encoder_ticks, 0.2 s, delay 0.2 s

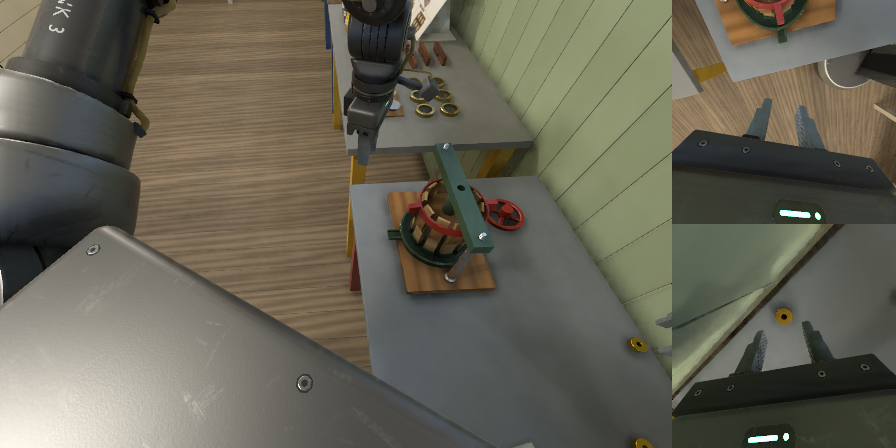R joints 96 47 -130 78 -56 8 -149, 550 -488 86, 3 -5 -100, -100 -3 -3, 50. L joints 120 23 -115 104 -70 23 85, 519 182 312, 0 -1 -100, -99 -10 0, 34. Torso joints 738. Base. Camera 114 34 683, 50 27 -82, 47 -88 0
3144,2586,564,2938,1416,2136,353,50,3409,2311,735,3230,1250,2314,3012,34,738,0,0,2048

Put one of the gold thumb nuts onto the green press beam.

3071,2562,566,2876,1468,2141,338,50,3409,2311,735,3230,1250,2314,3012,34,738,0,0,2048
